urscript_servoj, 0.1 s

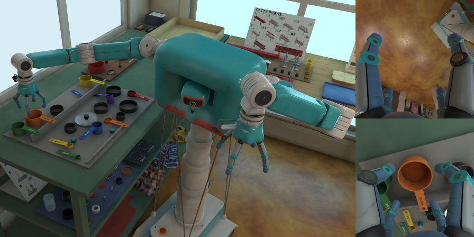R joints 36 69 -18 62 70 -97 -144, 452 -627 96, 0 1 -100, -70 71 1, 87, tips 0 -50 123, 50 0 124, 0 50 123, -50 0 123. L joints 88 80 -54 98 -72 113 -47, 421 371 366, 1 0 -100, 1 -100 0, 126, tips 0 73 123, 73 0 123, 0 -73 123, -73 0 123. Torso joints 475. Base. Camera 1117 613 987, -68 -45 -58, -60 80 7
servoj([0.6251, 1.2067, -0.3203, 1.0854, 1.2202, -1.6954, -2.5133]) # right
rq_move(79) # right
set_thumb([0.000, -0.050, 0.123]) # right
set_index([0.050, 0.000, 0.124]) # right
set_middle([0.000, 0.050, 0.123]) # right
set_ring([-0.050, 0.000, 0.123]) # right
servoj([1.5444, 1.3981, -0.9411, 1.7023, -1.2490, 1.9653, -0.8168]) # left
rq_move(0) # left
set_thumb([0.000, 0.073, 0.123]) # left
set_index([0.073, 0.000, 0.123]) # left
set_middle([0.000, -0.073, 0.123]) # left
set_ring([-0.073, 0.000, 0.123]) # left
set_torso([0.475])
set_base([0.000, 0.000, 0.0000])

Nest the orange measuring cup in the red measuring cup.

servoj([0.6161, 1.2032, -0.3194, 1.0870, 1.2185, -1.6856, -2.5096]) # right
rq_move(80) # right
set_index([0.051, 0.000, 0.124]) # right
set_base([0.000, 0.000, -0.0003])
